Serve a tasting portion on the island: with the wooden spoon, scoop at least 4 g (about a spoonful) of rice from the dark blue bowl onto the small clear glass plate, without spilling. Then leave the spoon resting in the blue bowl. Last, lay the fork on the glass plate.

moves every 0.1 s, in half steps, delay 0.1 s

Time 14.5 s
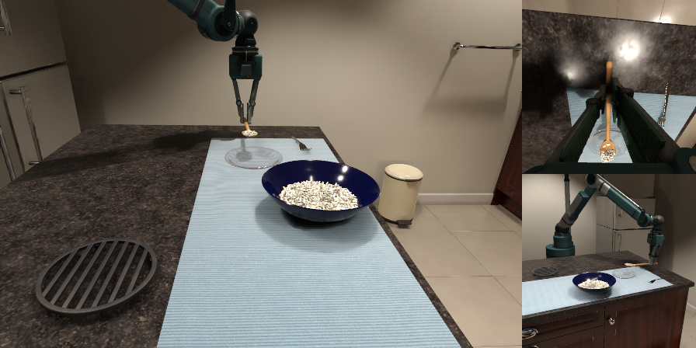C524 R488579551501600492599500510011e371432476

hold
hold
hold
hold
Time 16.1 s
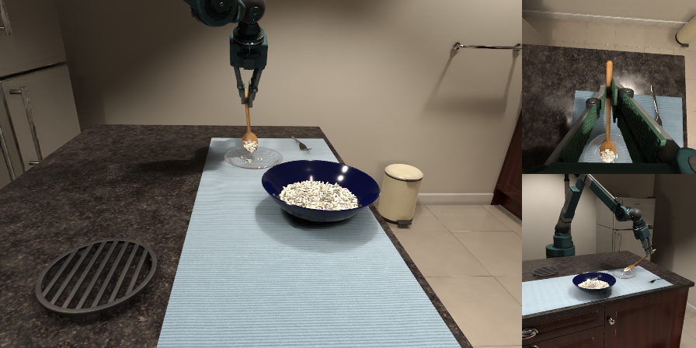C524 R490557540496587549600499509011e363417450

R504448450537498504500
R505454452535498505500
R504466461527498504500
R501478472518500502500
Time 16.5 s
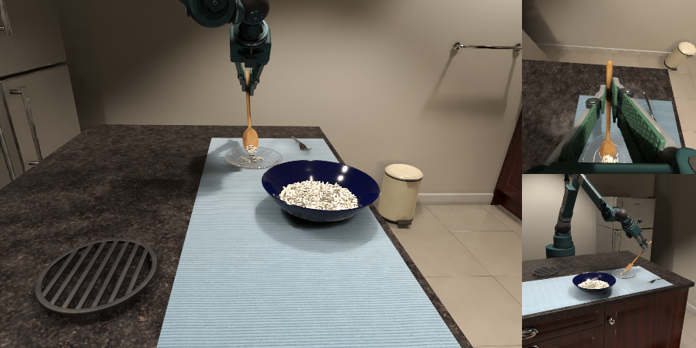C524 R491546530494571571600499509011e362414440

R502490487
R501498496503498501500
hold
hold
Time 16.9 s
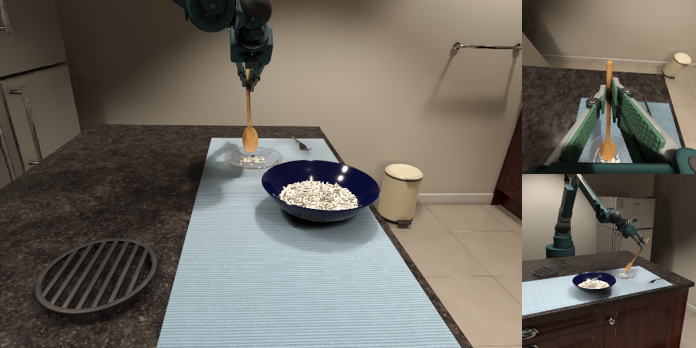C524 R491543526493564576600499509011e363414437

R500498500
hold
R501494497498500501500
R504486494496500501500
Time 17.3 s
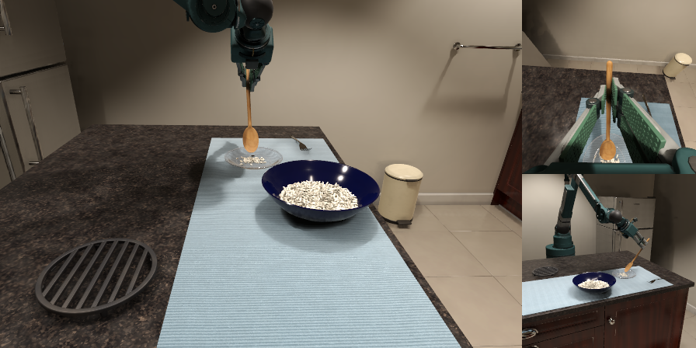C524 R491543526493564576600499510011e363415437

R511470488492500501500
R517452482487502498500
R524448471484502497500
R532456458484500497500
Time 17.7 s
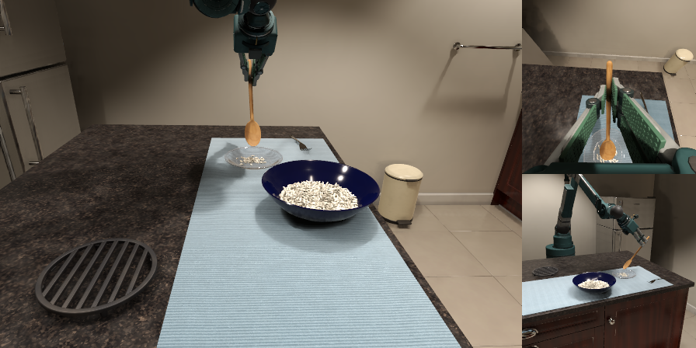C524 R493536523492569572600501510011e361413436

R540474444487500498500
R543492435487502498500
R547506427487502498500
R548516423487500498500
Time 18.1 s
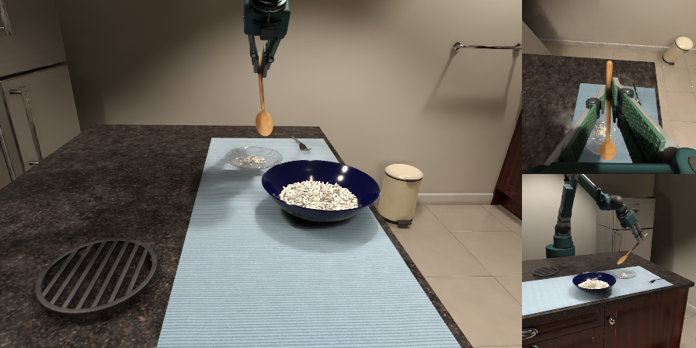C524 R502530512494577563600500510011e361413434

R547522421485500499500
R547522419485500499500
R547520419484502497500
R548522418484502497500
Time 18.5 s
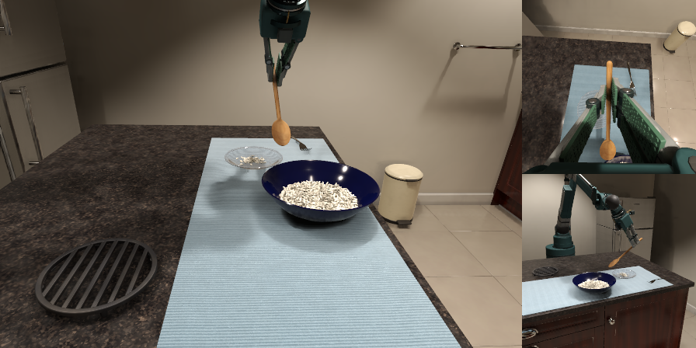C524 R512533494494583556599501510011e368416431

R547524419484500497500
R548526418484500497500
R546530423484500497500
R542544429482502498500
